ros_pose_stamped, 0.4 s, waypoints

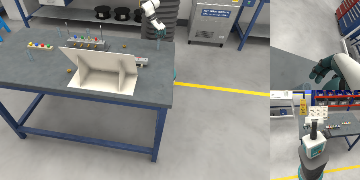R 522 -154 962, 0 0 -100, 63 77 0, 28, tips 14 26 124, 24 69 125, 7 68 125, -10 40 66, -22 39 59. Base. Camera 1728 -549 1663, -69 12 -71, 17 99 1
pose: {position: {x: 0.5217, y: -0.1538, z: 0.9622}, orientation: {x: 0.337, y: 0.942, z: -0.002, w: 0.001}}
gripper: {position: 0.0276}
thumb: {thumb_x: 0.0145, thumb_y: 0.0255, thumb_z: 0.1241}
index: {index_x: 0.0240, index_y: 0.0686, index_z: 0.1251}
middle: {middle_x: 0.0068, middle_y: 0.0676, middle_z: 0.1247}
ring: {ring_x: -0.0101, ring_y: 0.0403, ring_z: 0.0658}
little: {little_x: -0.0216, little_y: 0.0388, little_z: 0.0594}
base: {forward: 0.0000, left: 0.0000, turn_left: 0.000}

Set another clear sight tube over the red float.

pose: {position: {x: 0.5227, y: -0.1516, z: 0.9384}, orientation: {x: 0.340, y: 0.941, z: -0.001, w: 0.000}}
gripper: {position: 0.0274}
thumb: {thumb_x: 0.0147, thumb_y: 0.0259, thumb_z: 0.1242}
index: {index_x: 0.0240, index_y: 0.0684, index_z: 0.1251}
middle: {middle_x: 0.0068, middle_y: 0.0677, middle_z: 0.1247}
ring: {ring_x: -0.0101, ring_y: 0.0404, ring_z: 0.0659}
little: {little_x: -0.0214, little_y: 0.0387, little_z: 0.0593}
base: {forward: -0.0001, left: -0.0002, turn_left: 0.000}
